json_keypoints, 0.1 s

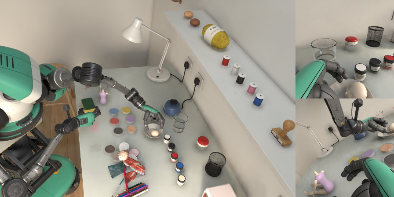R 285 294 90, -53 78 -34, 82 57 3, 63, tips 15 8 124, 24 85 126, 6 85 125, -10 40 66, -21 39 60. L 630 427 43, 47 -45 -76, -79 -59 -14, 60, tips 15 -9 124, 24 -84 126, 7 -85 125, -10 -40 65, -21 -39 60. Camera 1013 -494 1119, -33 68 -66, 86 50 9
{"right": {"points": [348.7, 201.1, 131.3, 251.2, 270.6, 89.2, 319.0, 317.9, 91.6], "thumb": [14.9, 7.7, 124.2], "index": [24.2, 85.3, 125.5], "middle": [6.3, 85.5, 125.4], "ring": [-9.6, 39.9, 65.6], "little": [-21.0, 38.8, 60.0]}, "left": {"points": [573.3, 481.2, 133.5, 598.0, 403.0, 37.2, 661.6, 450.4, 48.3], "thumb": [15.2, -9.3, 124.1], "index": [24.2, -83.6, 125.6], "middle": [6.6, -85.3, 125.2], "ring": [-9.9, -40.4, 65.4], "little": [-21.5, -39.2, 59.5]}}

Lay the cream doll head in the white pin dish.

{"right": {"points": [348.4, 200.8, 131.5, 250.7, 270.2, 89.4, 319.0, 317.8, 91.8], "thumb": [14.8, 7.7, 124.2], "index": [24.2, 85.0, 125.5], "middle": [6.7, 85.8, 125.4], "ring": [-9.7, 40.6, 65.2], "little": [-20.7, 38.7, 60.0]}, "left": {"points": [565.2, 489.1, 166.9, 590.1, 410.8, 70.7, 653.5, 458.1, 81.8], "thumb": [15.3, -9.4, 124.1], "index": [24.1, -83.8, 125.6], "middle": [6.6, -84.0, 125.2], "ring": [-9.9, -40.5, 65.3], "little": [-20.8, -38.9, 59.1]}}
